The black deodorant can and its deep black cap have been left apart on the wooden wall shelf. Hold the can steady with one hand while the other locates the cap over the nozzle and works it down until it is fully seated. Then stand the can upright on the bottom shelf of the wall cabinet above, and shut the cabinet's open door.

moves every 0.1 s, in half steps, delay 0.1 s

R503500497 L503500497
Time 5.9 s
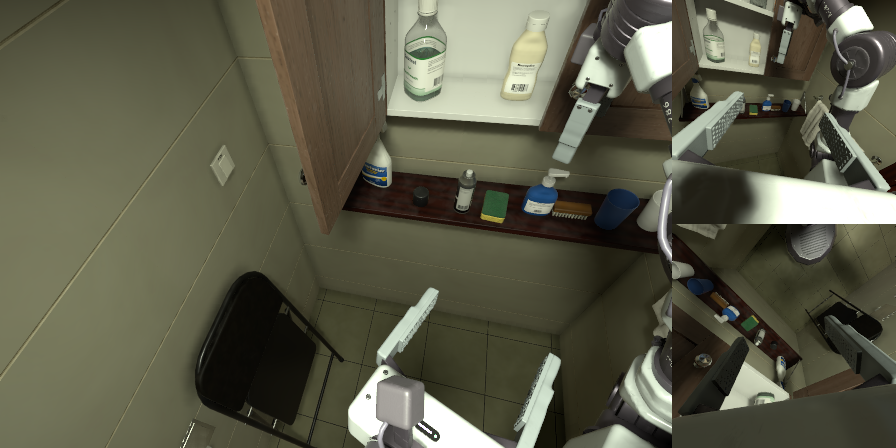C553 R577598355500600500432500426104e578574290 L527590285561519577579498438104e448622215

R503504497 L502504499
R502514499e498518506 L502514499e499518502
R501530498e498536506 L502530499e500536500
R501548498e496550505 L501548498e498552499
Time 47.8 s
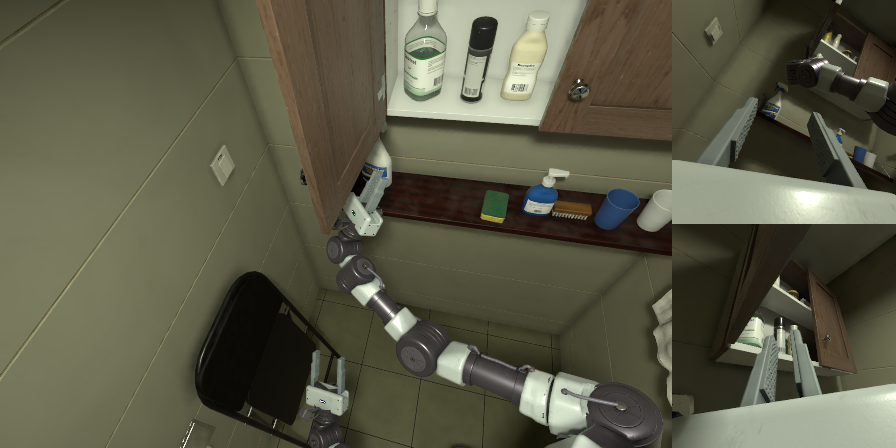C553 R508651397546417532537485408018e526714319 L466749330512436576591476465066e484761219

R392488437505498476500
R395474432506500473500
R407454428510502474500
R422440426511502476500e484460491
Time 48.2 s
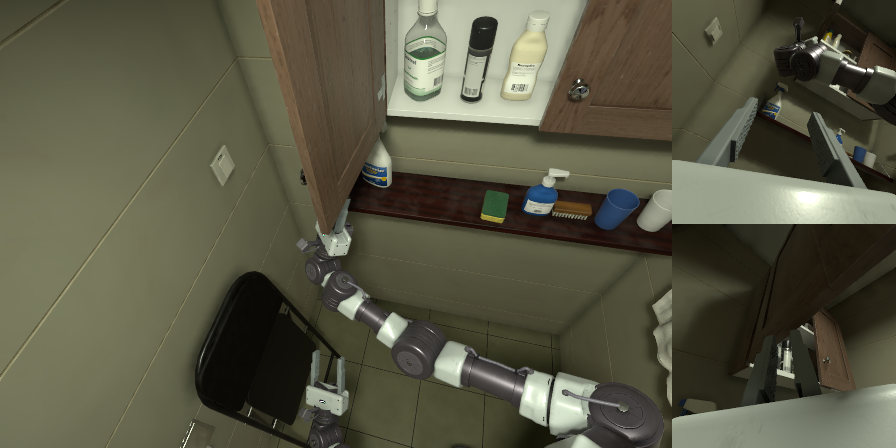C553 R486650386531410530536482408018e523710317 L466749330512436576591476465066e484761219

R448434430514502483500e488472492
R471438437514502488500e494490494
R491452455511504491500e499498502
R501468471508502494500
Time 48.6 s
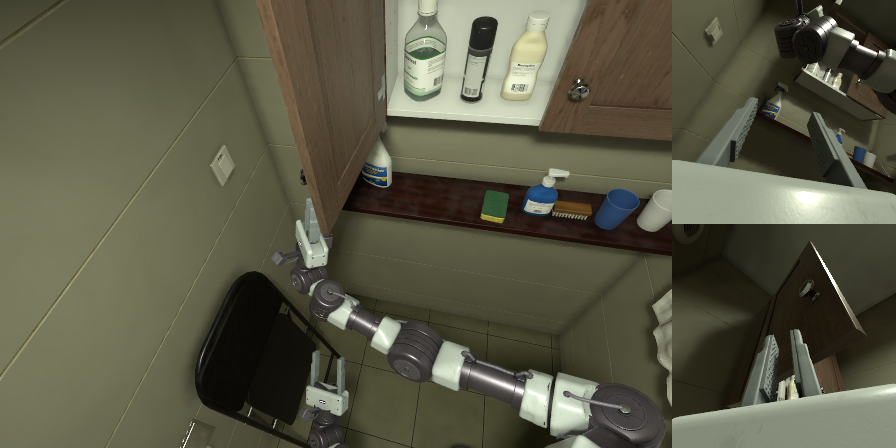C553 R474639373520405522532485406018e521706314 L466749330512436576591476465066e484761219

hold
R506494494
R507498498
hold
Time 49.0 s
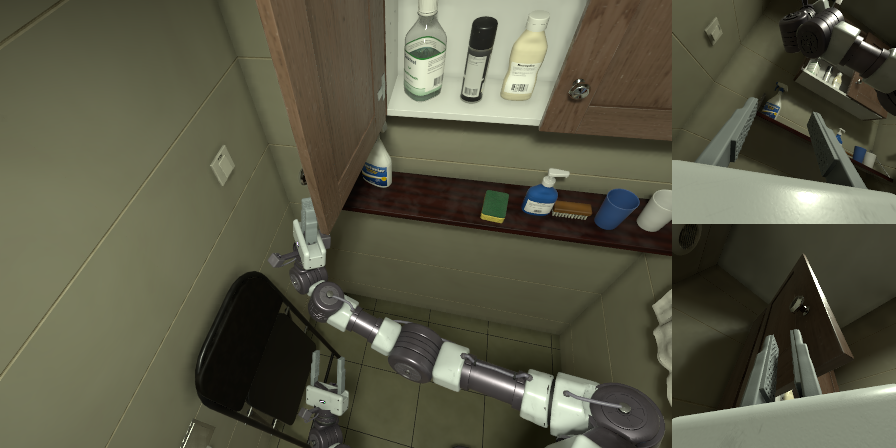C553 R473635369518403518531488406018e521707314 L466749330512436576591476465066e484761219

hold
R510496495502502501500
R516490488504502501500
R534484477510504501500
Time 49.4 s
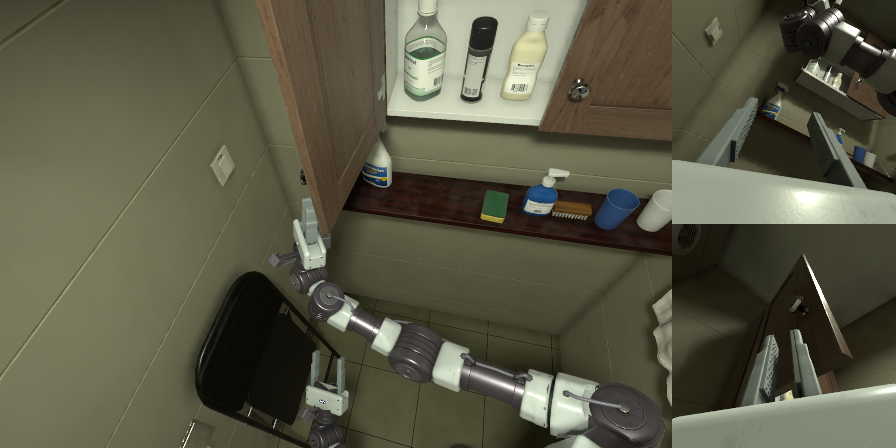C553 R473635369518403518530489405018e521707314 L466749330512436576591476465066e484761219

R552480466514504502500
R576484463519506506500
R597490463520508508500
R609500466520508508500
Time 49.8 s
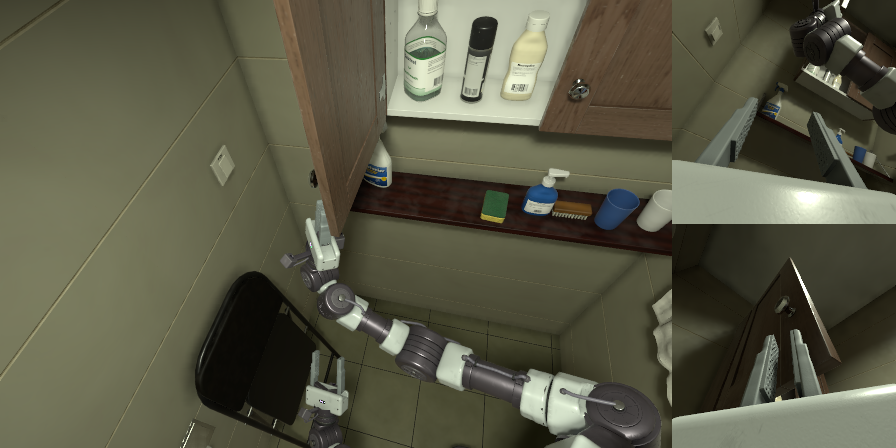C553 R484632363521403508528499404017e525716316 L466749330512436576591476465066e484761219

R614506470519506506500
R614506476517506507500
R614502483513506506500
R613498493510506507500
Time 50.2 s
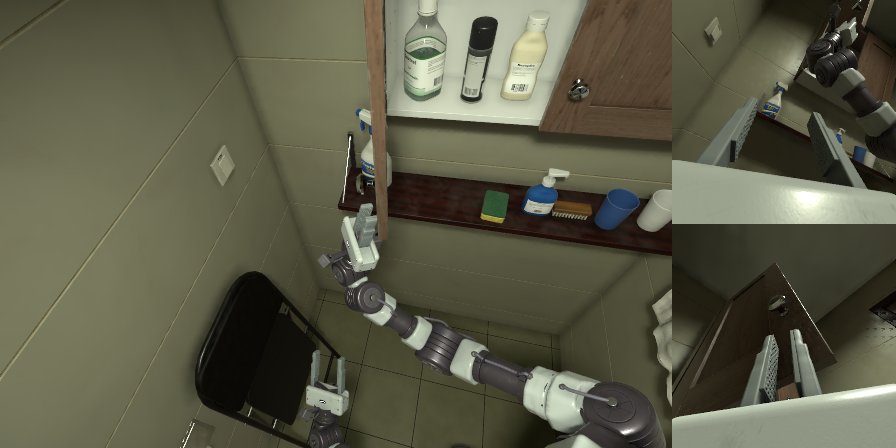C553 R505633358525403495523511403018e537730323 L466749330512436576591476465066e484761219

R615498502
R612496511505504506500
R612498518
R609498525503502505500e554518527
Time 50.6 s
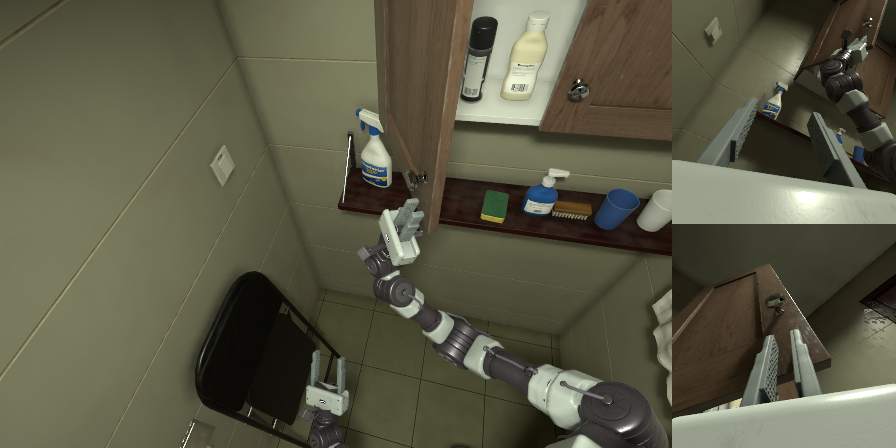C553 R526632359528404491520515403017e550739328 L466749330512436576591476465066e484761219

R608500531503502505500
R603500538
R601500546
R597500553499500504500
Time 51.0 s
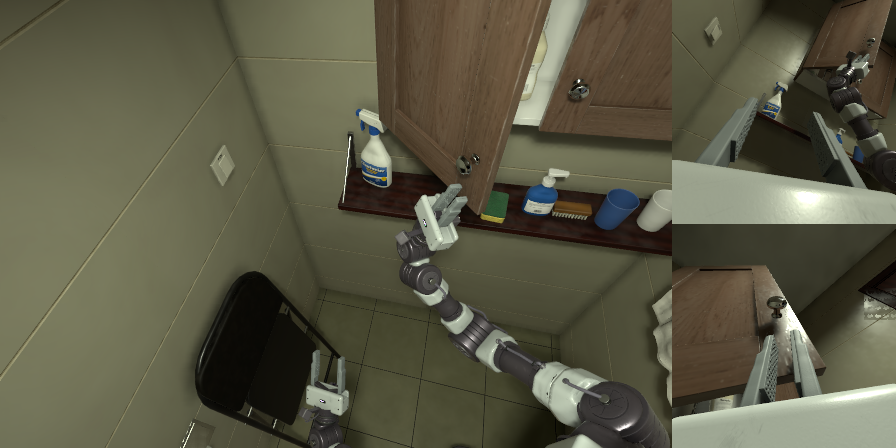C553 R547633366529405489519517403018e561742333 L466749330512436576591476465066e484761219

R591498557
R582498561497500503500
R573498562
R565498562495500503500
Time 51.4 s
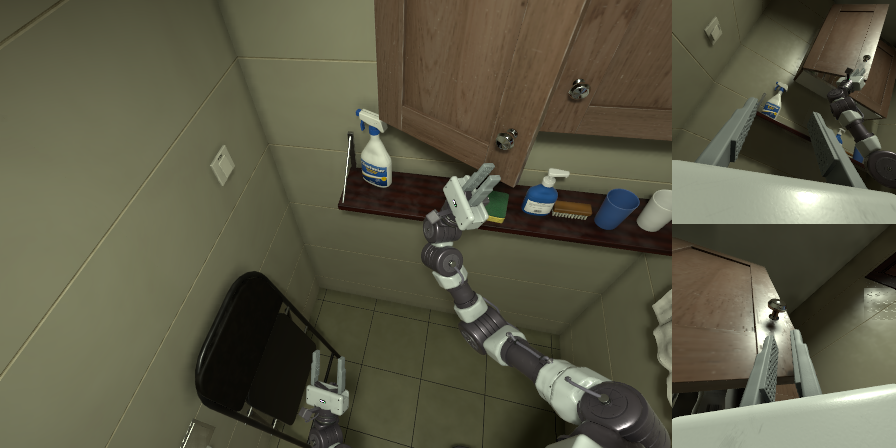C553 R564633378531405490518516403018e568742337 L466749330512436576591476465066e484761219

R557496559
R548496555
R542496553498500501500
R535498550496500501500
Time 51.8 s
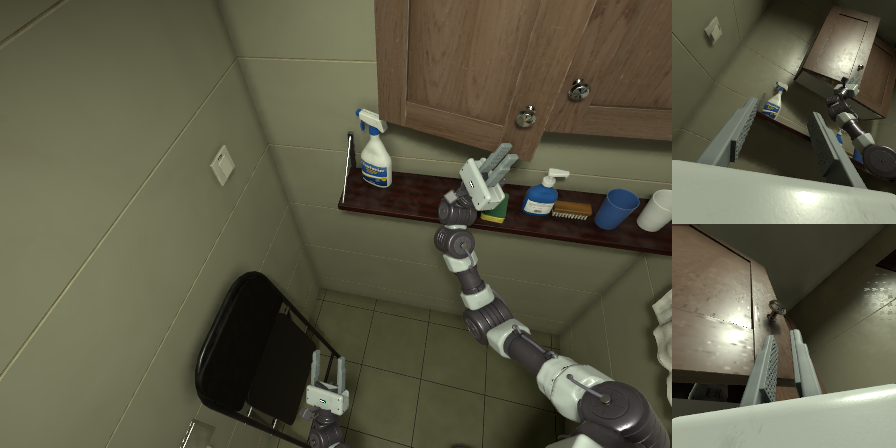C553 R575633390532406492518515403018e571739342 L466749330512436576591476465066e484761219

R532498547496498501500
R526498544496498501500
R525498541
R522498538
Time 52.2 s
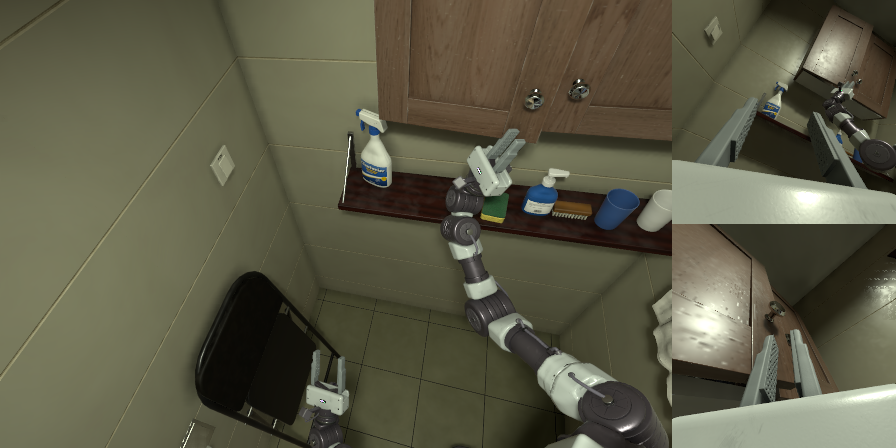C553 R580633400532406494519512402018e572735345 L466749330512436576591476465066e484761219

R520498537496500499500
R517496532
R515496526
R510496514499498502500
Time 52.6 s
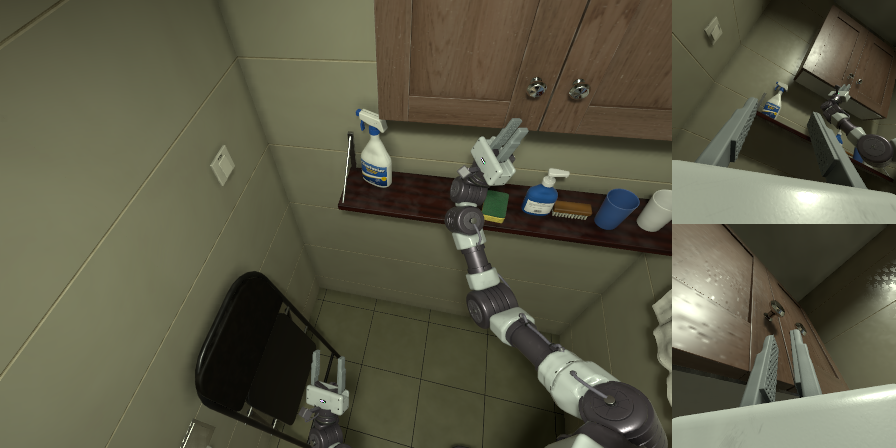C553 R584633407532405496519511402016e573730348 L466749330512436576591476465066e484761219

hold
hold
R506498508
L504498501
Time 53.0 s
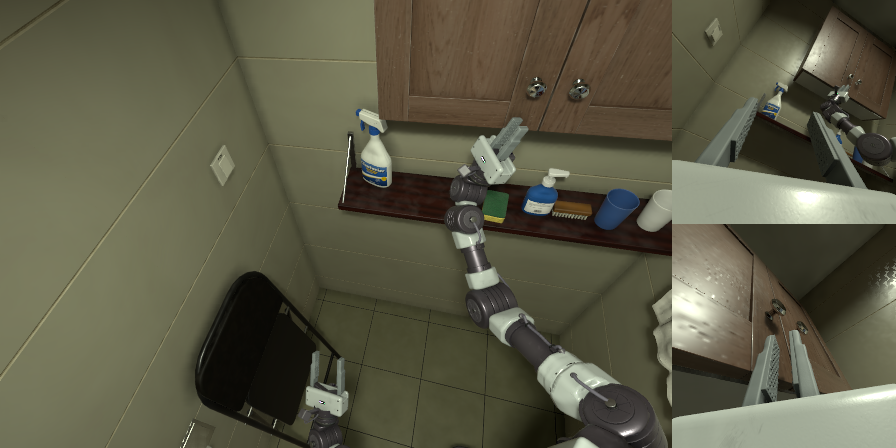C553 R584633408533406496520510402015e573729349 L466749330512436576591476465066e484761219

R506498506
R504500499
R502502488500500500540
R495506469500500500540
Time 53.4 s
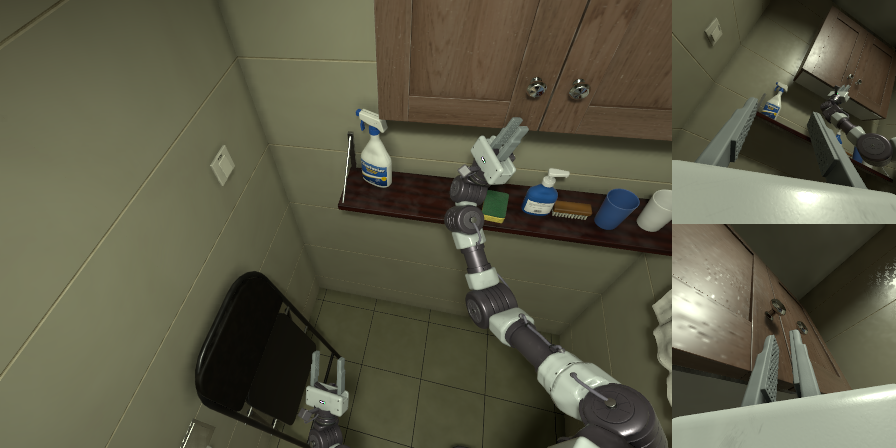C553 R584633408533406497520510402017e573730348 L466749330512436576591476465066e484761219

R487510446501502498540e509538478 L502498499
R478512422501500498536e509550469
R477512411e507552462
R478512416502500501500e501546463 L499498496
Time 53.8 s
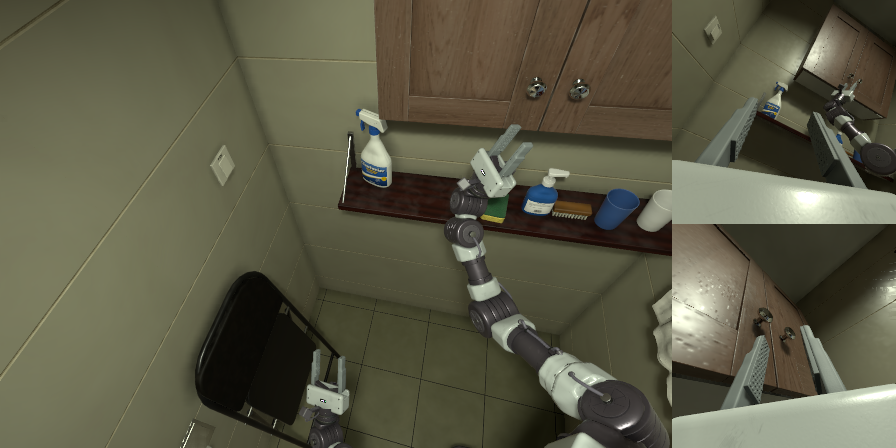C553 R582635398532405497520509402046e575737344 L467749331512436576591476465066e484761219

R481512432e501534471
R487510452
R492506470
L501498496
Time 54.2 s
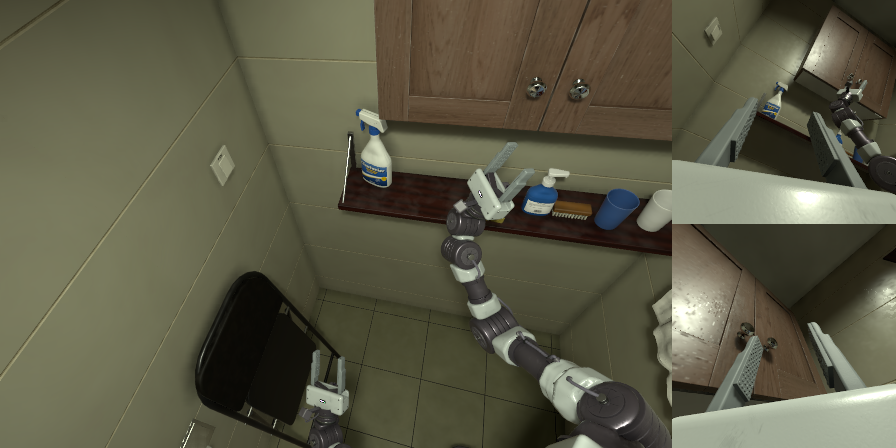C553 R578638386532405497519510402060e575745338 L466749331512436576591476465066e484761219

hold
hold
hold
hold
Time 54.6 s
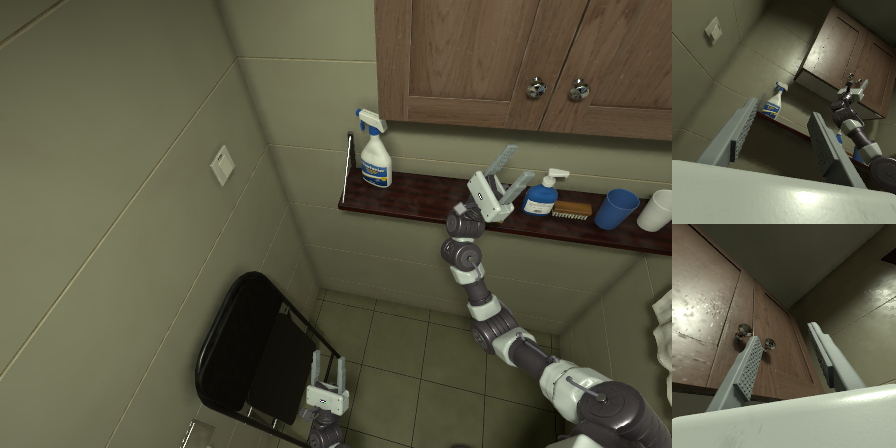C553 R578638385532405497519510402060e576745337 L466749330512436576591476465066e484761219

hold
hold
hold
hold
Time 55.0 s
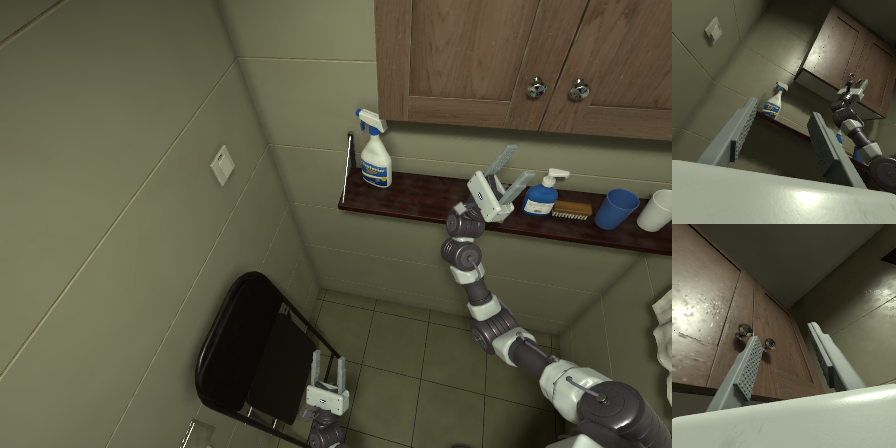C553 R578638385532405497519510402060e576745337 L466749330512436576591476465066e484761219

hold
hold
hold
hold
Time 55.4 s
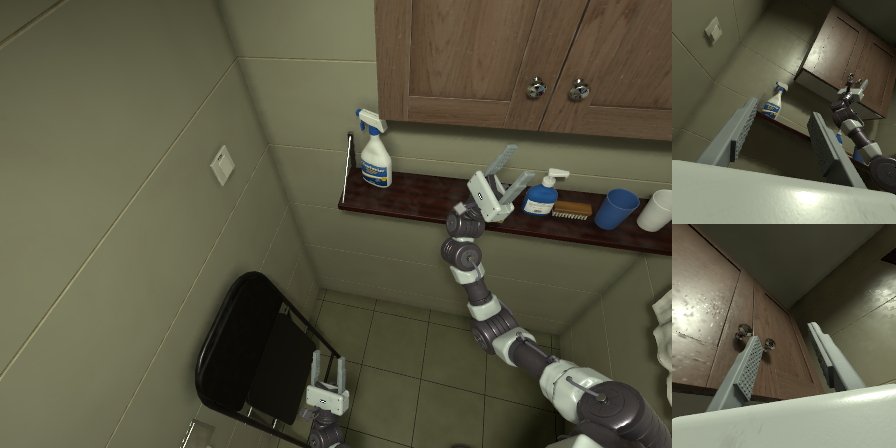C553 R578638385532405496519510402060e576745337 L466749330512436576591476465066e484761219

done
